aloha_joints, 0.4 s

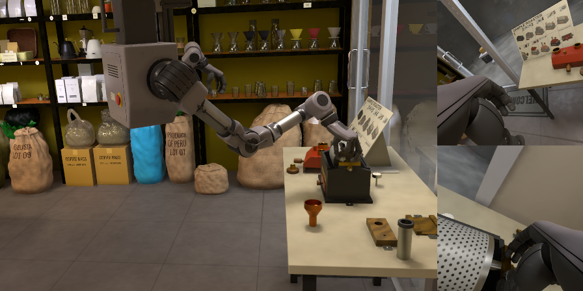R joints 42 -8 67 -37 -88 54, 652 -287 169, -1 1 -100, 56 -83 -1, 36, tips 15 21 125, 23 71 125, 5 72 125, -11 40 66, -27 38 59. L joints 28 48 124 49 -104 25, 495 410 345, -1 -1 -100, -100 0 1, 40, tips 15 -19 124, 23 -74 125, 5 -75 126, -13 -75 122, -34 -75 109. Torso joints 478. Base. Camera -442 -1412 662, 44 86 -27, 88 -47 -5
[0.488, 0.835, 2.159, 0.863, -1.811, 0.442, 0.42, 0.015, -0.019, 0.124, 0.023, -0.074, 0.125, 0.005, -0.075, 0.126, -0.013, -0.075, 0.122, -0.034, -0.075, 0.109, 0.727, -0.136, 1.164, -0.644, -1.542, 0.949, 0.37, 0.015, 0.021, 0.125, 0.023, 0.071, 0.125, 0.005, 0.072, 0.125, -0.011, 0.040, 0.066, -0.027, 0.038, 0.059, 0.478, 0.000, 0.000, 0.000]

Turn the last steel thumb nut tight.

[0.484, 0.838, 2.163, 0.866, -1.809, 0.446, 0.42, 0.015, -0.019, 0.124, 0.023, -0.075, 0.125, 0.005, -0.075, 0.126, -0.014, -0.075, 0.122, -0.034, -0.075, 0.109, 0.762, -0.080, 1.102, -0.599, -1.502, 0.950, 0.35, 0.015, 0.022, 0.124, 0.023, 0.071, 0.125, 0.005, 0.071, 0.125, -0.011, 0.040, 0.066, -0.027, 0.038, 0.059, 0.478, 0.000, 0.000, 0.000]
